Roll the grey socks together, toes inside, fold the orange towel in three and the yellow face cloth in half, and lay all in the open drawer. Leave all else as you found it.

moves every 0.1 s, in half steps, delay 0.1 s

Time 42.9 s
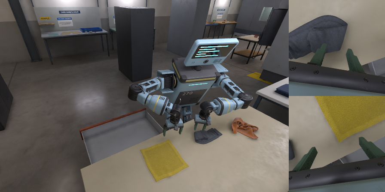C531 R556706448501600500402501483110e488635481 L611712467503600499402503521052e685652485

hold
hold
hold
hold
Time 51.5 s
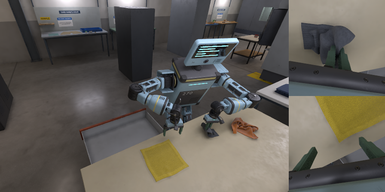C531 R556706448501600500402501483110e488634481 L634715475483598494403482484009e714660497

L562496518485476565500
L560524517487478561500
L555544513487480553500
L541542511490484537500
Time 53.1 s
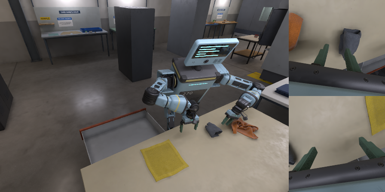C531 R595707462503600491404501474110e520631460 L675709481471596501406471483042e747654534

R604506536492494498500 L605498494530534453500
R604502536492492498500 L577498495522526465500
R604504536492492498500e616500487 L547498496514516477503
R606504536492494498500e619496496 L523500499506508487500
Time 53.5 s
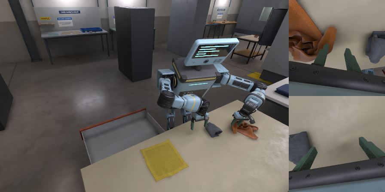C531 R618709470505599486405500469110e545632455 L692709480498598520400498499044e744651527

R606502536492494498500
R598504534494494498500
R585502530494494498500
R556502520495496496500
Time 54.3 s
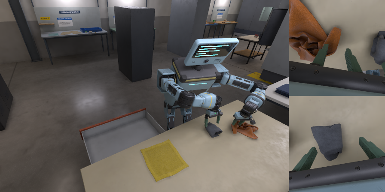C531 R643709479508598481407500464110e571634458 L692709480500598521400500500045e744650527

hold
R500502500 L500502500
R503506499 L500508500
R504516499 L500516500
R508532501500498500500 L500530500
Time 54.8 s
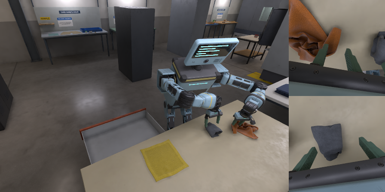C531 R643710479508598481407500464110e572634458 L692709480500598521400500500045e744651527

R512546502500494500500 L501544503
R515554500500492500500 L499556502
R515558500500494500500 L500560500
R514558502500494500500 L500554500
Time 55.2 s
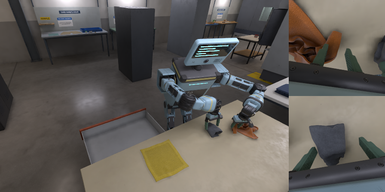C531 R645719479508598481408500460110e574640459 L693718480500598521400500500045e743654527

R514552502500494500500 L501540498
R510536501500496500500 L501526498
R504516501 L500518500
R499498502 L499512502
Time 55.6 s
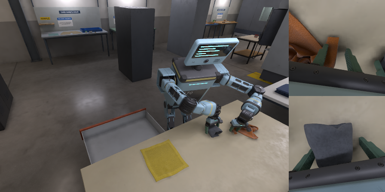C531 R648730480509598481410500457110e578648460 L693728480500598521400500500045e742659526

R499496502 L499508502
hold
hold
hold
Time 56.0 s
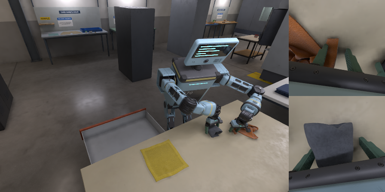C531 R648729480509598481410500457110e578647460 L693729480500598521400500500045e742659526

R500502500500498500460 L499504502500500500460
R499504502500498500460 L499504502500500500460
R499504504500500500460 L499504504501500503460
R499502504500502500460 L499502504501500503472
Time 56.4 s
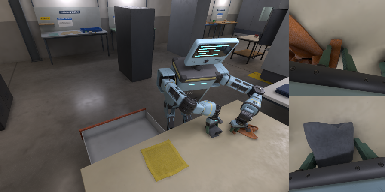C531 R648730480509598481410500456073e578648460 L692729480500598521400500500014e742659526

R499500502500500500490 L501502504
R499500502500500500490 L501504504
R499500502500500500490 L501504504
R499502502500500500490 L501502504
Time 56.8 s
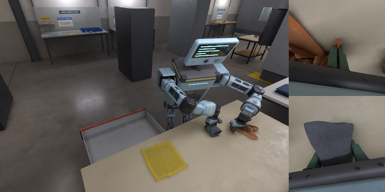C531 R648730481509598481410500456048e578648460 L692729481500598521400500500003e742659527

R497502501500500500490 L501498504500498500500
R497502501500500500490 L499488502498498499500
R499500502500500500490 L499468497494498500500
R499500502500500500490 L500446494490496499500
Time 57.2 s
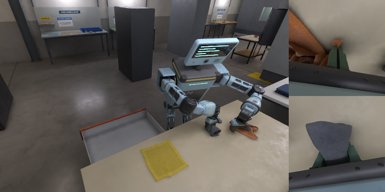C531 R647730481509598481410500456038e578648460 L692726481500598519400500499003e743658528

R499500504500500500490 L501432492490492499500
R499500504500500500490 L501426492488488498500
R499496502500500500490 L500424494486480498500
R499486497500500500490 L500424494484472497500
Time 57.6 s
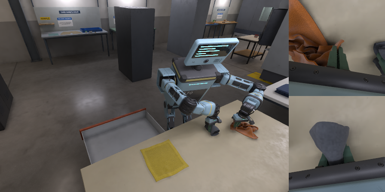C531 R647730482509598481410500456021e578648460 L692710480500600509401501490003e746652531

R496462492500500500490 L500424494484466499500
R495440490 L499426496484462499500e510466514
R495430488e485454493 L499430496484462497500
R495434490e487456496 L499438496486466498500
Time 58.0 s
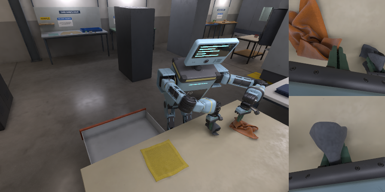C531 R646721480509598481410500456017e576644459 L692696479500600498406500467003e748647533

R499450491500500500493 L499458496490476499500
R499476496502500501504 L500480500496488501500
R499492497 L500492500
L501498498500498500500
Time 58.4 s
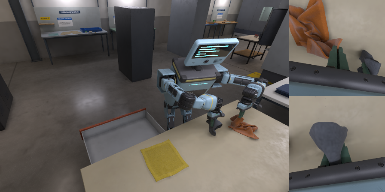C531 R646712478509598482410500456016e573637458 L692688478501600492412497453003e748643535

R500498500
L500500500
hold
hold
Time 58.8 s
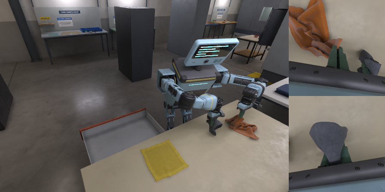C531 R646712478509598482410500456016e573637458 L692688478502600492412498453003e748643534

hold
L500500500500498500500
R490500497500502500500 L500494500497494501500
R478500491502506501500 L499482497495488503500
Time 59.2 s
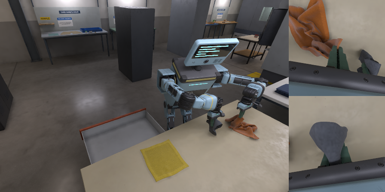C531 R645712478509598482410500457016e572637458 L692688478502600491413497451003e748643535

R447498476504512499500 L497458495490474505500
R416496462506518500500e413492482 L496434492486458506500
R393494453510524501500e391488486 L495418490480448508500
R384492450510526503500e376492494 L495410490478442510500
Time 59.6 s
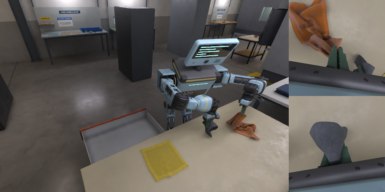C531 R632711472507599484406501466016e562636455 L692677477501599483426489434003e749641535

R382492449510526503500e373494503 L497406491478440510500
R381496451512528502500e374496514 L497408491478440510500
R381496451512528502500e375498523 L497410491478440510500
R382492447510528503500e383496531 L495406490477440512500
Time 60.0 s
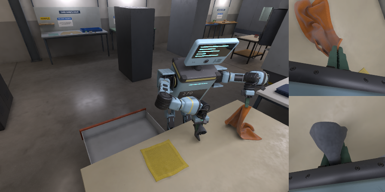C531 R604709460503600492401502488016e528635457 L691655474506594466467470411003e747630535

R382494449510526503500e388500540 L495410490479442512500
R381494451510526503500e394500548 L495412490480446510500e479436493
R378496463508528502500e401504554 L495422490482456511500e483430507
R376498473503530503500e404506562 L492430487483464513500e483442507
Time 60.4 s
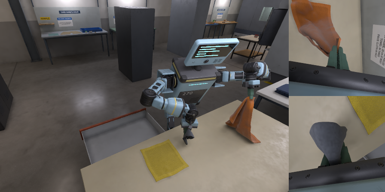C531 R578708449500600499400500507016e504635467 L690636472513589456505455411003e744618533

R374504487499530504500e406508570 L487442481487472515500e482462492
R372506492497530503500e410510578 L483452469491480514500e480472479
R371506496497530503500e415514586 L470470448494490513500
R370506498497530503500e427516588 L459484430494496511500
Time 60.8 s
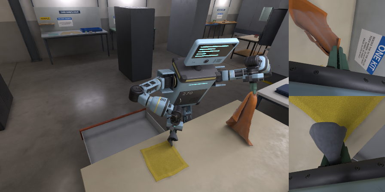C531 R550709447498600497404499529016e485637484 L686626465511587452524451416003e739611529

R372508499496530505500 L451496417497500510500
R372506499496530505500 L450498413498502508500
R372508499497530503500 L449502412498502508500
R372508499497530503500 L447502416497502510500
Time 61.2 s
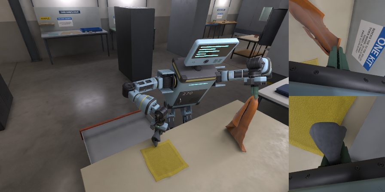C531 R522711447494600496413497549016e472642503 L675626447505587451526451417003e729610516

R373510503497530503500 L449510423498504508500e453502451
R375514508495528503500 L450522433498506506500e458504459
R379524518495526503500 L450546452501510503500e468520462
R382534527497524503500 L450566473503514499500e478540464
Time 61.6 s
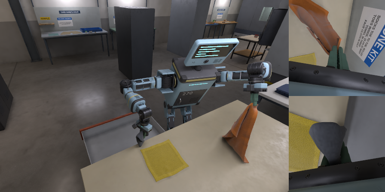C531 R495714448491599494425498566016e467645520 L664631433500587451524452416003e720612506

R385542537497522501500 L451582484505516497500e481542467
R387544539496522501500e495514568 L449584488505516497500
R386544541496522501500e498512558 L449586490505516497500
R387546539496522501500e502514545 L451590490505518497500
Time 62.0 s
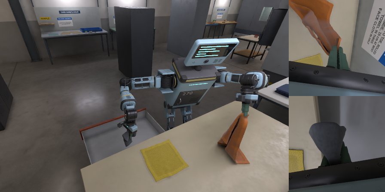C531 R469723457490599494437498577016e465648534 L653649430496589455513455412003e716621499

R389546538496520501500e502510532 L451584490503520497500
R393550537497520501500e503510522 L451588490504522493500
R407564533498516499500 L451586490503528490500
R424584528498512499500 L454588492504534489500
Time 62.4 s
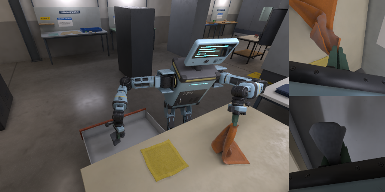C531 R447735465489599493448500585016e465650538 L643667428493590458496457410003e710629494

R445602522e501488446 L456592492502538486500
R462610515e505480411 L456590492501542484500
R473604512e513488395 L456588494501544484500
R479588508e520506399 L456586492501544484500
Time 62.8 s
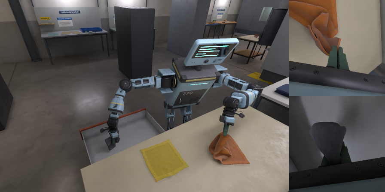C531 R437757469489599493449500586016e467648521 L633687426491592462464461415003e703638489

R489572503e525522418 L456586492499544483500
R496562499e525532437 L458588495499544483500
R501554498498502499500e520538456 L459582495501540484500
R503548499e517538472 L462572494500536485500
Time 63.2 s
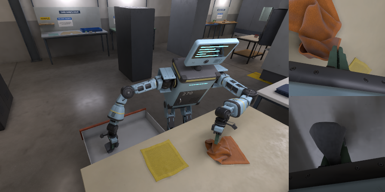C531 R435771469488599493449500586016e472654507 L624705425491593465435468431003e693646486

R502534501e511530485 L474554496501526490500
R502518501500502500500e506518494 L486528498500514494500
L496508499499506497500
R501502503
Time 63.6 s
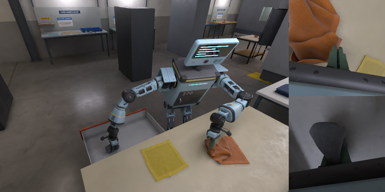C531 R435776469488599493450500587016e473658505 L620713424492594466425472440003e688649485

hold
hold
hold
R500500500
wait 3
R500502500500500500518 L497500501502502501519
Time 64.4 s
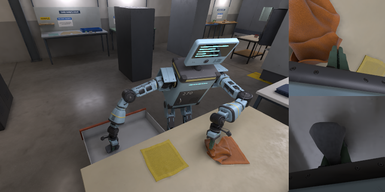C531 R435776470488599493450500587016e473658505 L620713424492594466425472440003e688649485

R500504500500500500540 L497500501502502501540
R500508500 L497500503500500500539
R500510500500502500540 L499496504
R500506500500500500531e499508504 L500486500
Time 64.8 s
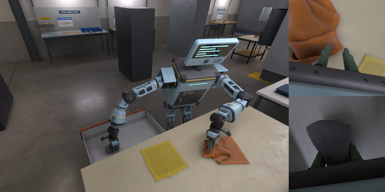C531 R435777470488599493450500587061e474660504 L619713425491594467425472440044e688649485

R502502501500500500528e497504510 L504472495
R501498503 L516446490501504496500
R502490501 L533422483503510490500
R503468503 L565432468504520480500e512452502
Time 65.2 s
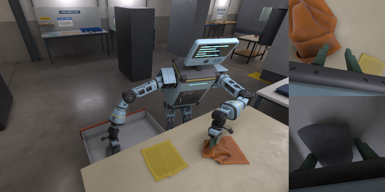C531 R436777470488599493450500587089e473659506 L623702423493594468422475443044e690644485

R507442504 L591452454506530475500e513460504
R513418504 L598480450505534477500e517482506
R520406502502498501500 L595504453504536482500e525502508
R528396498 L594528455502538486500e525516506
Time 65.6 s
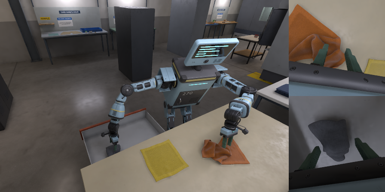C531 R439761470488599493450500587089e467647518 L643697413502596472408490463044e693639486

R539382490e486448577 L600548450502540488500
R547374484500496500489e491452573 L598564452502538488500
R555376480502492501500 L582566459501534490500
R568392472503490499478 L557554472500526494500
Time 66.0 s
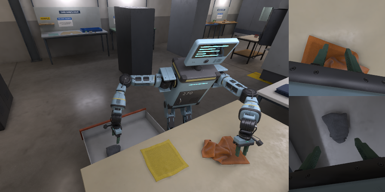C531 R449735467488599492448500585078e465637534 L663709403502596473401499489044e696646487

R586414461504486499500 L530530485501514498500
R602432451504482501487 L511510493501506498500
R613444444504478501500 L501502496
R616452441504476501491
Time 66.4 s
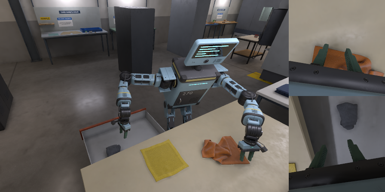C531 R469719457488599493438498578054e465636532 L667713401501596473400500496044e695649487

R618454439504476501500
R619454444504478501500
R620458453504476499500
R625466465503476499500
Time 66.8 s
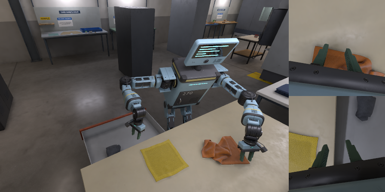C531 R492711446488599493427496568045e467640521 L667713401501596473400500496044e695649487

R632476482503474497500
R636482496506474496500
R636486502506474496500e537518419
R638486502504474495500e543516417
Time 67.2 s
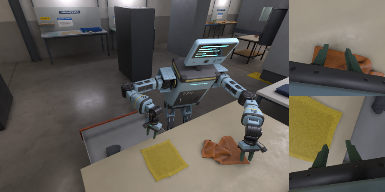C531 R524706443492600495414496551045e474646500 L667713401501596473400500496044e695649487

R638486502504472495500e553518414
R637488504506472494500e564520411
R637488504506474494500e575518411
R638486502506474496500e585516412
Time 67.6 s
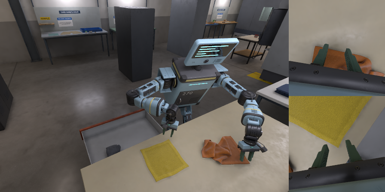C531 R554703444497600497405498532045e488650481 L667713401501596473400500496044e695649487

R639488505504474495500e597512416
R639490507504474495500
R637494511503476497500
R639496513501476498500
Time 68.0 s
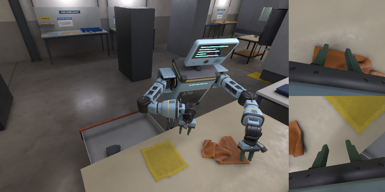C531 R584700446500600500401500514045e510653464 L667713401501596473400500496044e695649487

R638498515500476500500
R638498515500476500500e628498461
R640500516498478499500e631494473
R639504518496480499500e631496484
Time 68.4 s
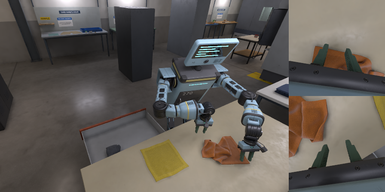C531 R614700449500600500400500497045e538653456 L667712401501596473400500496044e695649487

R637512517492484498500e630500496
R634522516486492498500e626502507
R632534515478500497500e624506519
R625544515472506497500e621510529
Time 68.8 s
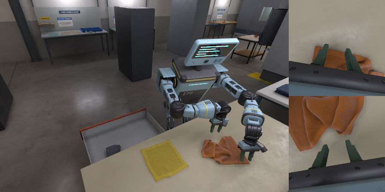C531 R643705453500600491401499490045e566654457 L667713401501596473400500496044e695649487

R617544515470510496500e612510536
R593538511474508496500
R558524504484506497500
R525510500492504498500
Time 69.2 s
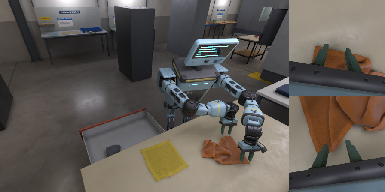C531 R663712456501597474400499495045e586655464 L667713401501596473400500496044e695649487

R507504498
hold
hold
R500500500
B500502500
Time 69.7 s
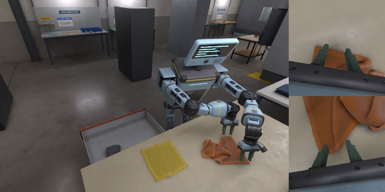C531 R664713456501596473400500496045e587656465 L667713401501596473400500496044e695649487

B498508501
B495516503
B493524504
B492527504
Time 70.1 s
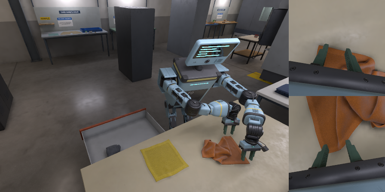C531 R670713459502596473400500495045e593656468 L673713404502596473400500495044e701649490

B492527504
B493522504
B496514502
hold
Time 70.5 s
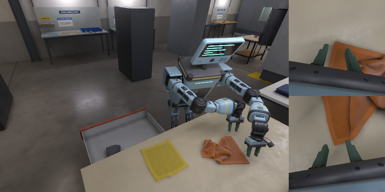C531 R680713465501596473400500494045e602656472 L684713410501596473400500494044e710649496

hold
hold
R500500500
hold
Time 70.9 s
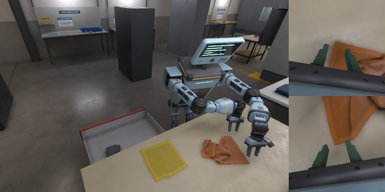C531 R680713464502596473400500494045e602656472 L683713410502596473400500494044e710649496

hold
hold
hold
hold
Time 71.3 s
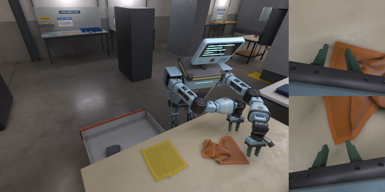C531 R680713465502596473400500494045e602656472 L683713410502596473400500494044e710649496

hold
R500504500 L500504500
R501510498 L498510499
R503524497500498500500 L498522499500502500500
R503538497500494500500 L499532497500504500500
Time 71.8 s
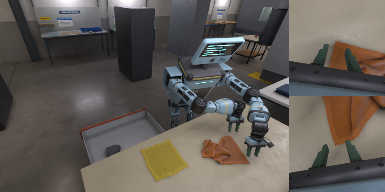C531 R680714464502596473400500494045e602656473 L683714410502596473400500494044e710650496

R503548497500494500500 L498542499500504500500
R506552496500494500500 L496544499498504499500
R505552497500492500500 L496544499498506499500
R503546497498494499500 L496540499
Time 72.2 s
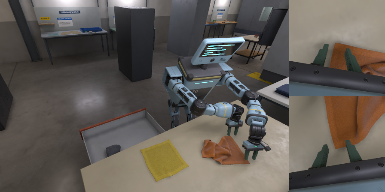C531 R681726464503596473401500488045e603663475 L683724409501596473400500498044e707656496

R503536497500496500500 L496532499500502500500
R503524497 L498520499500502500500
R503514499500498500500 L498512499
R500510500 L501508498
